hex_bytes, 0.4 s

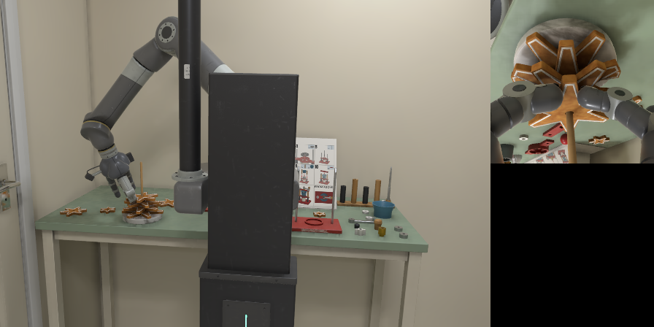R -395 409 1409, 30 92 27, -49 -10 87, 12, tips 0 -21 158, 30 93 177, 0 15 161, -30 93 177. Base. Camera 491, 0 19 98, 100 -2 0

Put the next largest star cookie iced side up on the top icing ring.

80D8027A4800800800E5F80078A8338008008008008A784E80080F7FE800800800
